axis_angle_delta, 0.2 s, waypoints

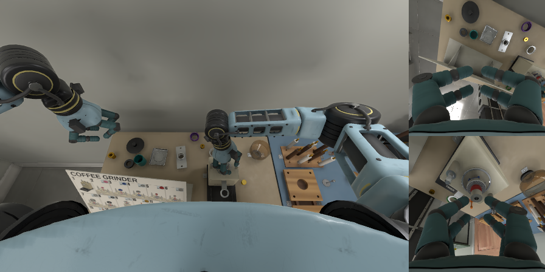R 291 -93 956, -25 -27 -93, 72 -70 1, 25, tips 19 -20 131, 19 21 131, -19 20 131, -19 -20 131. L 333 299 1126, 0 0 -100, 34 -94 0, 11, tips 19 14 109, 19 -13 109, -19 -13 109, -19 13 109. Base. Head 0 62. Camera 118 1 1523, 47 0 -88, 0 -100 0

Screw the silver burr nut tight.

right position: 0.9 -0.3 0.1; rotation: -0.06 0.04 1.00 39.9; thumb: 0.0 0.1 0.0; index: 0.0 0.0 0.0; middle: 0.0 0.0 0.0; ring: 0.0 0.0 0.0
left position: 0.0 0.0 0.0; rotation: -0.67 -0.74 0.05 0.1; gripper: 1.1; thumb: 0.0 0.0 -0.1; index: 0.0 0.0 0.0; middle: 0.0 0.0 0.0; ring: 0.0 0.0 0.0
base: 0.0 0.0 0.0
head: -0.1 0.0
